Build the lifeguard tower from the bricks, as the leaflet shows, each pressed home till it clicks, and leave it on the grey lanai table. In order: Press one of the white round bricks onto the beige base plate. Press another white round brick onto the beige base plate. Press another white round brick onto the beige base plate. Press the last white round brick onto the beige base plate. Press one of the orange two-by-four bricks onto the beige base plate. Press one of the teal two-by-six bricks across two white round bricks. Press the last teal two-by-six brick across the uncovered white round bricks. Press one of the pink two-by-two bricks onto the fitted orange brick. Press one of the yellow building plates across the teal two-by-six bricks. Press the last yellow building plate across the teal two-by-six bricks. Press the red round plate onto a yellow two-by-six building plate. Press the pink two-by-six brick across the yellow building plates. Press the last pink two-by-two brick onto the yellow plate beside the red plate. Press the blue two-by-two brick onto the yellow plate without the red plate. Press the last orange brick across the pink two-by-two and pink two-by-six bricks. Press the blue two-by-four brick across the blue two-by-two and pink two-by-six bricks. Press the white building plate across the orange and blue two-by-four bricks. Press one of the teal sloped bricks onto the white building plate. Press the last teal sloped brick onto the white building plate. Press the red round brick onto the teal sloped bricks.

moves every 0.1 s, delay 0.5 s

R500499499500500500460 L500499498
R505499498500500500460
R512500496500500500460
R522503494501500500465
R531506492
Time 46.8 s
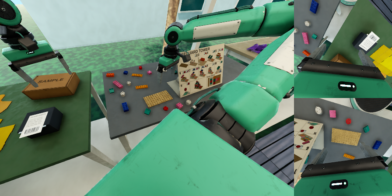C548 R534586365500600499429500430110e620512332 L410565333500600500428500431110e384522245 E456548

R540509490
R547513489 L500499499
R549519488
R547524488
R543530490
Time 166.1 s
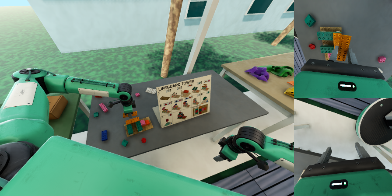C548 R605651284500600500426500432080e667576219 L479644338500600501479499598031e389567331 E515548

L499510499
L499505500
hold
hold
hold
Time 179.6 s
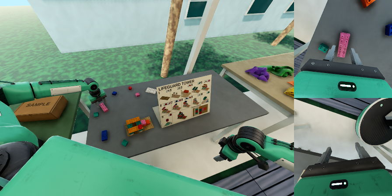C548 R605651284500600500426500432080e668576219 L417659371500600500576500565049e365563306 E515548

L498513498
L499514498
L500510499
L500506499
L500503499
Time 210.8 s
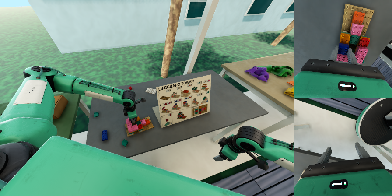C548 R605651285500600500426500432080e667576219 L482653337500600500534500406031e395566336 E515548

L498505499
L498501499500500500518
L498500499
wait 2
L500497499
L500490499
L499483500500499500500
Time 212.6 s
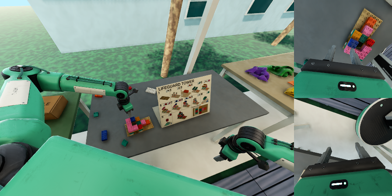C548 R605651284500600500426500432080e667576219 L474643342500600501558500419049e384561328 E515548

L464501529501471500500
L465501529501471500500
L465501528500470500500
L464502528500470500500e498497498
L464503529500471500500
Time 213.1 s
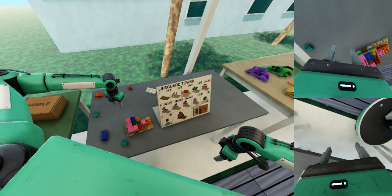C548 R605651284500600500426500432080e667576219 L453641359500600500595500470049e374560318 E515548

L464503529500471501500
L465505528500471501500
L465506528501471500500
L465507528501471500500
L465508527500470500500
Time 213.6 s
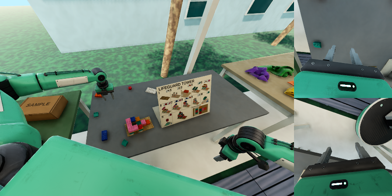C548 R605651284500600500426500432080e668576219 L433643375501600500596499526049e370560313 E515548

L467510527500470500500
L468512526500471501500e513504514
L473514522500473501500
L480514517501477500500
L488516509501486500500
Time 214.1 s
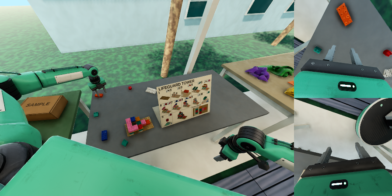C548 R605650284500600500426500432080e668576218 L413646392500600500568500574049e370561314 E515548

L495515503501494500500
L499511501
L500505500
hold
hold
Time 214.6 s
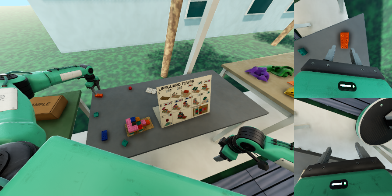C548 R605651284500600500426500432080e668576218 L397654404500600499521500598049e376565320 E515548

hold
hold
hold
L501499499
hold
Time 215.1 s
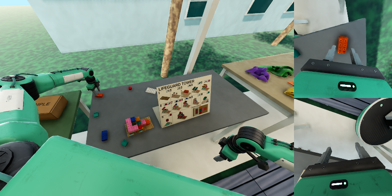C548 R605651284500600500426500432080e668576218 L396659406501600500516500599049e378568321 E515548

hold
hold
L499503498500496501500
L498508497500492501500
L499512497500494500500
L500512498
L500509499
L500505500
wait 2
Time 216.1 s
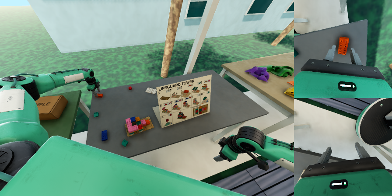C548 R605651284500600500426500432080e668576218 L396660405500600500512500599049e378569321 E515548

L500499498500500500460
L500499498500500500460
L500499499500500500464
hold
hold
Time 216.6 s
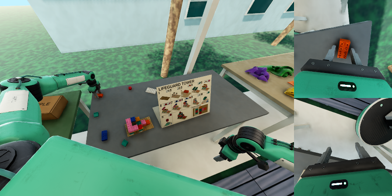C548 R605651284500600500426500432080e668576218 L396666405500600500509500600049e379571322 E515548

hold
R501492502 L500489499
R501483505 L501479498e497489500
R502472508 L507469494500501500500
R503463512 L515464487500503500500
R504454515 L528466476500505500500
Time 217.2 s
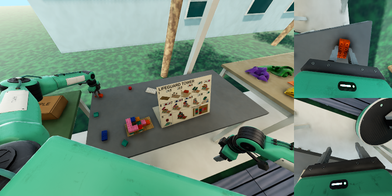C548 R605651284500600500426500432080e668576218 L396666405500600500509500600031e379571322 E515548

R505448518 L541473466499507500500
R505446519 L549480461499507500500
R505445519 L551485460499507500500e495492495
R504445519 L552489459499507500500
R504446519e499488525 L552491459499507499500
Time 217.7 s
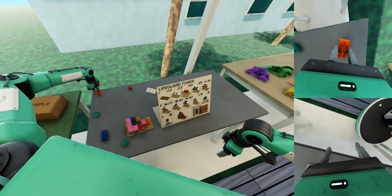C548 R606639288500600500426500432080e668573220 L399654403500600500511500599031e375565319 E515548

R504452517 L552492459500507499500
R503461513 L552493458500507500500
R503472509 L552494458499507500500
R502482506 L552495458499506500500e515499518
R501491502 L552496458499506500500e520499522
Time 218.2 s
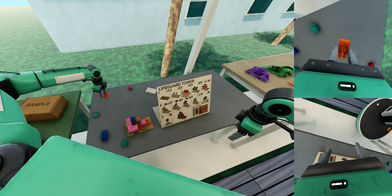C548 R608613298500600500427500432080e668569229 L422644385499600500522500598031e370560313 E515548

L552496459500507500500e524500525
L552496459500507500500e530503528
L552497459500507500500e535504530
L551497459499507500500e541504531
L551497459499507499500e546504530
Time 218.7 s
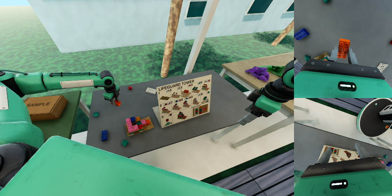C548 R610591306500600499427500432080e667564238 L453640360500600500535500594031e374560318 E515548

L551498459500507499500e553507529
L551499459500507500500e560508528
L551499459500507500500e564509525
L550498460500507499500e567508519
L544499464500506499500e559506514
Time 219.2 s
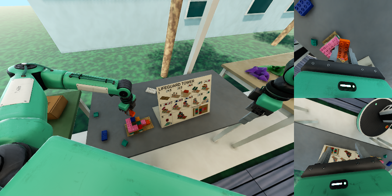C548 R610590306500600500427500432080e667564239 L479638341499600500546500589031e392561333 E515548

L536499471500505500500
L525499479499504500500
L515499487499503499500
L506500493
hold
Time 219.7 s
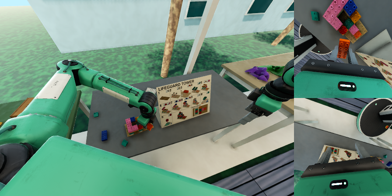C548 R610591306500600499427500432080e667564238 L510638316499600500559500581031e425565348 E515548

hold
hold
hold
hold
R498499499 L497500500
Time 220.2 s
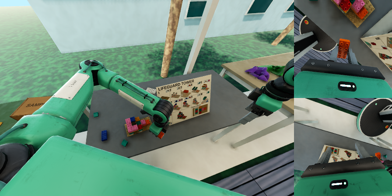C548 R610591306500600500427500432080e666564239 L523638306500600500564500577031e442567350 E515548

hold
hold
hold
hold
B501499504
B502496513
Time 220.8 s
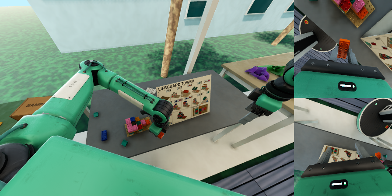C548 R610591306500600500427500432080e666564239 L522638306500600500564500577031e442567350 E515548

B504491523
R499499500 B506488532
B508485540
B510482547
B512479555
B513477562
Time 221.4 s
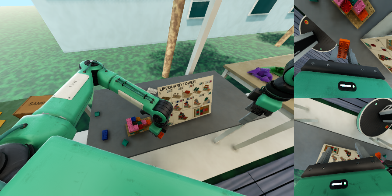C548 R610591306500600500427500432080e667564237 L522638307500600500564500577031e443567351 E515548

B514475567
B515473572
B517472576
B517471578
B517471579
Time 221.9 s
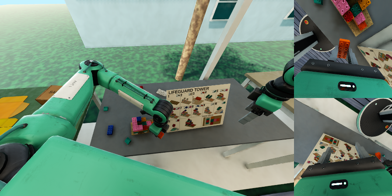C548 R610591306500600500427500432080e666564235 L522638307500600500564500577031e444567352 E515548

B517471580
B518471580
B517471578
B516472574
B515474570
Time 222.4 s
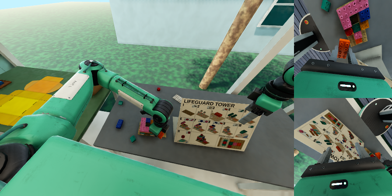C548 R610591306500600499427500432080e665564234 L522638306500600500564500577031e444567352 E515548

B514476566
B512478560
B511480553
B510483546
B508486538
